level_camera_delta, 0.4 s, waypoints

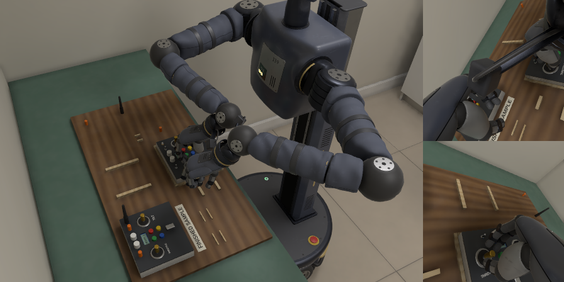R -62 945 900, -5 100 -1, -96 -5 28, 17, tips 14 31 124, 24 62 125, 6 62 125, -10 41 60, -22 40 56. L -21 880 746, 0 100 0, 98 0 -18, 23, tips 15 -28 125, 23 -66 126, 7 -66 125, -10 -40 66, -22 -39 60. Base. Camera 1018, 1 69 72, 100 -1 0

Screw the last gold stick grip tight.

R500500500500484498501t500500500i500500500m500500500r500499506l501499504 L500500500500500500499t500500500i500499500m500499500r500500499l500500500 B500500500
